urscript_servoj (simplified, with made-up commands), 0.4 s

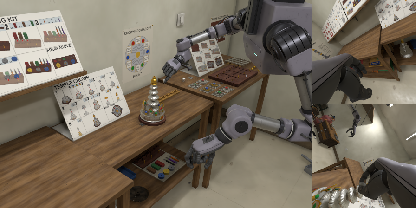R joints -24 73 96 154 -45 -133, 399 -401 244, 58 30 -76, 13 88 45, 1, tips 15 36 124, 21 59 125, 5 45 63, -12 43 56, -28 41 51. L joints -34 4 138 0 -63 0, 297 288 197, 6 6 -100, -100 5 -5, 40, tips 15 -19 124, 23 -75 125, 5 -74 125, -11 -40 66, -27 -38 59. Torso joints 660. Base. Camera 499 1170 888, -3 -89 -45, -100 1 5
right: servoj([-0.4264, 1.2683, 1.6805, 2.6938, -0.7912, -2.3196])
right: rq_move(252)
right: set_thumb([0.015, 0.036, 0.124])
right: set_index([0.021, 0.059, 0.125])
right: set_middle([0.005, 0.045, 0.063])
right: set_ring([-0.012, 0.043, 0.056])
right: set_little([-0.028, 0.041, 0.051])
left: servoj([-0.5964, 0.0781, 2.4000, -0.0013, -1.1034, 0.0015])
left: rq_move(149)
left: set_thumb([0.015, -0.019, 0.124])
left: set_index([0.023, -0.075, 0.125])
left: set_middle([0.005, -0.074, 0.125])
left: set_ring([-0.011, -0.040, 0.066])
left: set_little([-0.027, -0.038, 0.059])
set_torso([0.660])
set_base([0.000, 0.000, 0.0000])

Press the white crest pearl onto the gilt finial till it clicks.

right: servoj([-0.1760, 1.1648, 1.6289, 2.5419, -1.0763, -2.5292])
right: rq_move(255)
right: set_thumb([0.018, 0.048, 0.121])
right: set_index([0.020, 0.046, 0.121])
right: set_little([-0.027, 0.040, 0.051])
left: servoj([-0.5964, 0.0792, 2.4002, -0.0014, -1.1038, 0.0026])
left: rq_move(148)
left: set_ring([-0.012, -0.040, 0.066])
set_base([0.000, 0.000, -0.0001])
